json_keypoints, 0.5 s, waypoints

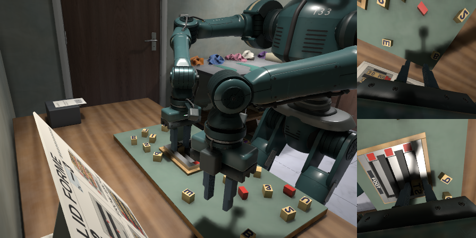R 506 -52 54, 0 0 -100, 100 4 0, 32. L 596 234 103, -1 1 -100, -26 96 2, 33. Base. Camera 868 522 423, -48 -79 -39, -86 51 4
{"right": {"points": [505.7, -52.3, 174.5, 479.9, -53.4, 54.4, 531.6, -51.3, 54.5]}, "left": {"points": [597.5, 232.9, 223.0, 589.0, 259.9, 103.4, 603.0, 209.0, 102.6]}, "base": [0.0, 0.0, 0.000]}

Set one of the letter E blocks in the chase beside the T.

{"right": {"points": [505.6, -51.5, 187.0, 479.9, -52.6, 67.0, 531.6, -50.5, 67.1]}, "left": {"points": [597.8, 213.4, 217.8, 589.4, 240.3, 98.2, 603.3, 189.4, 97.4]}}
